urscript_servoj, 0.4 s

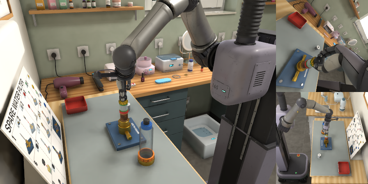R joints 147 -10 14 93 -30 -78 139, 464 -126 189, 0 0 -100, -32 -95 0, 24, tips 13 20 104, 20 56 105, 5 57 105, -9 34 55. Torso joints 791. Base. Camera 652 501 533, -33 -83 -45, -93 37 -1
servoj([2.5699, -0.1682, 0.2527, 1.6229, -0.5195, -1.3666, 2.4180])
rq_move(180)
set_thumb([0.013, 0.020, 0.104])
set_index([0.020, 0.056, 0.105])
set_middle([0.005, 0.057, 0.105])
set_ring([-0.009, 0.034, 0.055])
set_torso([0.791])
set_base([0.000, 0.000, 0.0000])

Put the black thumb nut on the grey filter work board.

servoj([2.7957, -0.0360, 0.3254, 2.0352, -1.0060, -0.8435, 1.9994])
rq_move(234)
set_thumb([0.014, 0.042, 0.097])
set_index([0.018, 0.045, 0.102])
set_middle([0.005, 0.045, 0.102])
set_ring([-0.009, 0.034, 0.051])
